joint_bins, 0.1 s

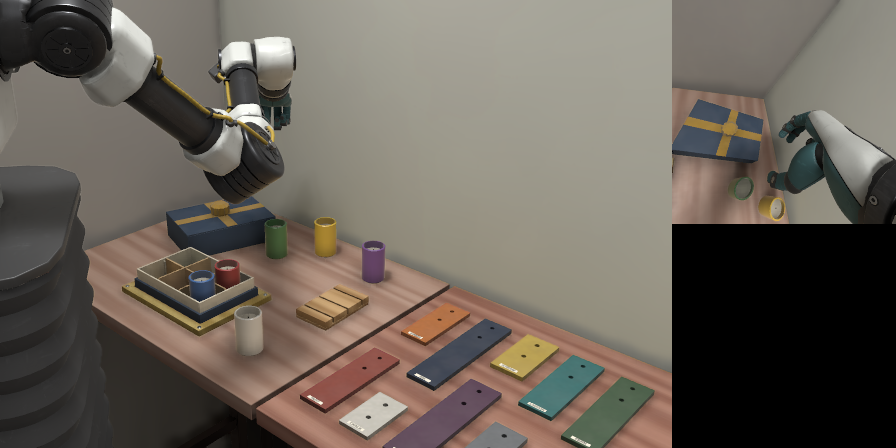R joints 21 38 90 38 -74 1, 527 -458 223, 0 0 -100, 100 -2 0, 55, tips 15 12 124, 24 82 126, 6 82 125, -10 40 66, -21 39 60. Torso joints 436. Base. Camera -1008 -323 758, 89 -16 -42, -18 -98 0

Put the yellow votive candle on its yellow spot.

120 132 124 126 141 139 148 128 128 128 128 128 128 128 128 128 128 128 128 128 128 128 128 128 128 128
